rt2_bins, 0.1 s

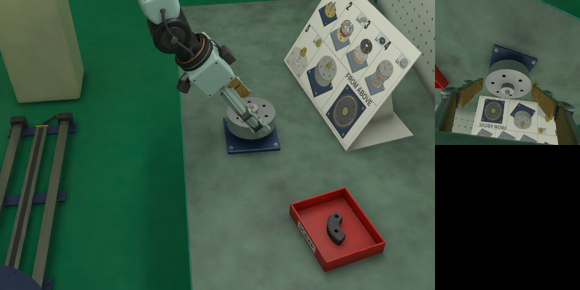R 884 165 83, 56 11 -82, -19 98 0, 140. Camera 725 -929 999, 4 73 -68, 100 -9 -3

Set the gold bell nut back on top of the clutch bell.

0 128 129 142 128 128 129 52
